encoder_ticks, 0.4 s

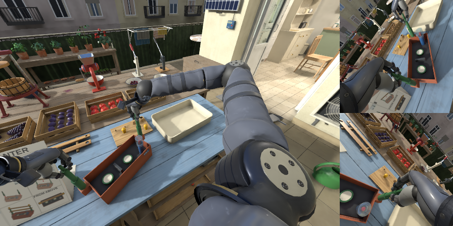R joints 104 62 -113 109 62 -54 56, 570 -287 240, 0 -1 -100, 100 4 0, 9, tips 16 32 125, 23 53 125, 7 58 126, -10 43 56, -22 42 51. L joints 105 37 -112 110 78 -40 30, 515 46 241, 0 0 -100, -64 77 0, 6, tips 15 -36 124, 25 -62 126, 6 -51 123, -10 -42 56, -22 -41 51. Torso joints 760. Base. Head -46 40. Camera 109 -61 681, 53 -55 -65, -72 -69 0
3236,2751,766,3287,2758,1432,2687,9,16,32,125,23,53,125,7,58,126,-10,43,56,-22,42,51,3237,2467,769,3298,2937,1597,2393,6,15,-36,124,25,-62,126,6,-51,123,-10,-42,56,-22,-41,51,760,0,0,2048,1525,2508

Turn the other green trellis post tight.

3231,2651,770,3289,2688,1179,3110,0,17,41,122,22,50,124,6,50,122,-11,43,56,-21,41,51,3151,2469,869,3159,3322,1524,1712,0,15,-47,120,23,-51,122,6,-50,123,-11,-42,57,-21,-41,52,759,0,0,2048,1525,2508
